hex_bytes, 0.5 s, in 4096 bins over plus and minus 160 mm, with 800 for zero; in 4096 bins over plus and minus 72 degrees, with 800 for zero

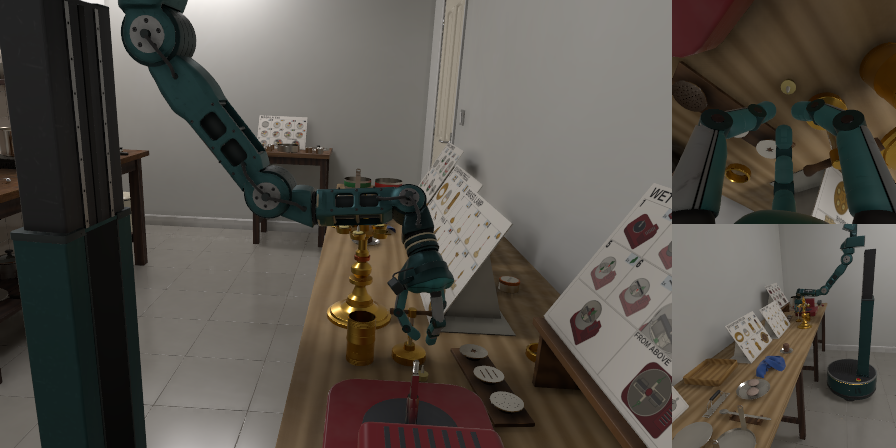R 185 438 852, 8 100 -4, -28 6 96, 19, tips 0 -18 153, 15 9 152, -15 9 152. Base. Camera 535, 1 26 96, 100 -4 0

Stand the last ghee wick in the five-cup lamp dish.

83B834ADE7F680B801D60800800800800800800800800800800800800
